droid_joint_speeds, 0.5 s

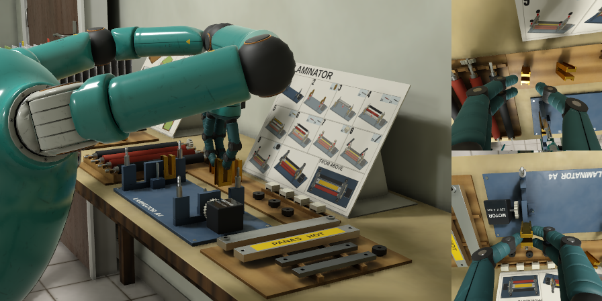R joints 125 67 -77 116 107 -88 -12, 441 -118 927, 0 3 -100, 0 100 3, 13, tips 0 -15 145, 12 15 146, -12 15 146. L joints 116 59 -74 81 -83 94 -51, 592 181 898, -1 0 -100, -16 -99 0, 28, tips 0 23 146, 12 -22 146, -12 -22 146. Torso joints 364. Base. Camera -274 -1378 1308, 48 84 -24, 87 -50 0

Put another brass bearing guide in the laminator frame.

[-0.03, -0.01, -0.01, 0.03, -0.07, 0.02, -0.03, 1.00, 0.000, 0.000, 0.000, 0.000, 0.000, 0.000, 0.000, 0.000, 0.000, 0.00, 0.00, 0.00, 0.00, 0.00, 0.00, 0.00, 0.77, 0.000, 0.000, 0.000, 0.000, 0.000, 0.000, 0.000, 0.000, 0.000, 0.000, 0.000, 0.000, 0.000]
